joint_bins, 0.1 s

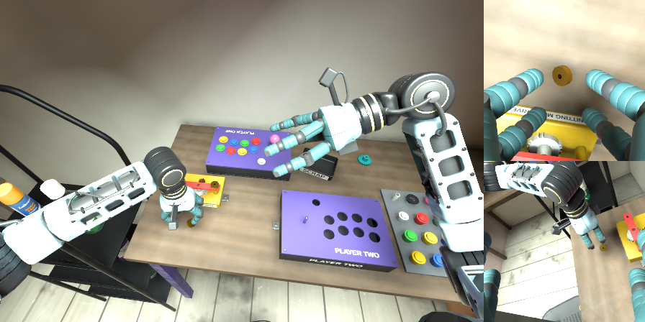R joints 21 39 -3 124 -79 86 -97, 403 -109 380, 7 89 -45, 85 -29 -44, 112, tips 19 -66 131, 19 66 131, -19 66 131, -19 -66 131. L joints 49 33 -70 99 56 -90 -33, 438 114 88, 0 0 -100, 4 100 0, 32, tips 19 24 131, 19 -24 131, -19 -23 131, -19 24 131. Torso joints 786. Base. Head -7 50. Camera 129 -9 681, 63 -8 -77, -12 -99 0

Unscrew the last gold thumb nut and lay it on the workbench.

128 128 128 128 128 128 128 255 128 128 128 128 128 128 128 128 128 128 128 128 136 123 124 118 133 129 85 74 128 128 128 128 128 128 128 128 128 128 128 128 128 128 128 128 128 128
